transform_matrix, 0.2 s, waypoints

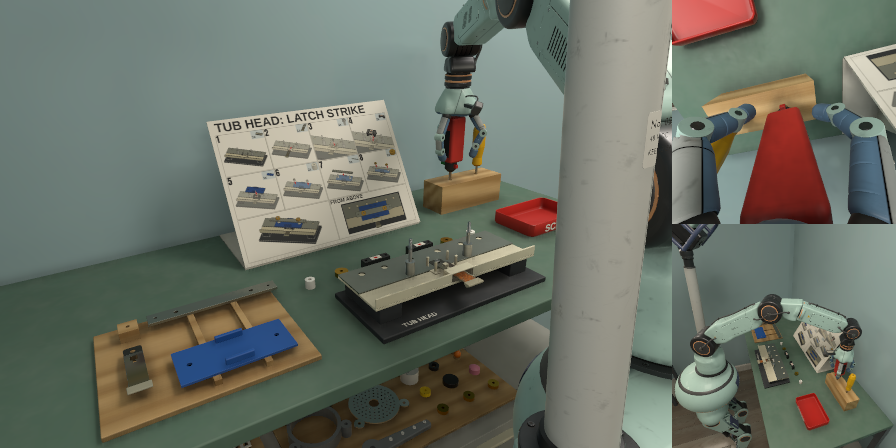R 595 -266 142, 1 1 -100, 69 72 1, 72, tips 0 -44 146, 38 22 147, -38 22 146. Base. Camera -227 493 422, 82 -43 -39, -48 -88 -4
matrix: -0.724 0.690 0.007 0.595 0.690 0.724 0.005 -0.266 -0.001 0.008 -1.000 0.142; gripper: 0.072; thumb: 0.000 -0.044 0.146; index: 0.038 0.022 0.147; middle: -0.038 0.022 0.146
base: 0.000 0.000 0.000

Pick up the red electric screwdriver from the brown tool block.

matrix: -0.724 0.689 0.008 0.595 0.690 0.724 0.005 -0.266 -0.002 0.009 -1.000 0.142; gripper: 0.070; thumb: 0.000 -0.041 0.146; index: 0.036 0.021 0.147; middle: -0.035 0.020 0.146
